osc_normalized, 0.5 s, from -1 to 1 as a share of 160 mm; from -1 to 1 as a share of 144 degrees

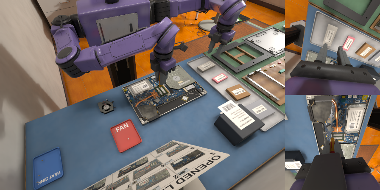R 445 98 934, 0 0 -100, -95 -31 0, 16. L 350 429 922, 0 0 -100, 93 37 0, 34. Base. Camera 846 -97 1390, -60 16 -78, 31 95 -4

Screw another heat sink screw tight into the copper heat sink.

[0.002, -0.002, 0.023, 0.000, 0.000, 0.000, 0.99, 0.000, 0.000, 0.000, 0.000, 0.000, 0.000, 0.27, 0.000, 0.000, 0.000]
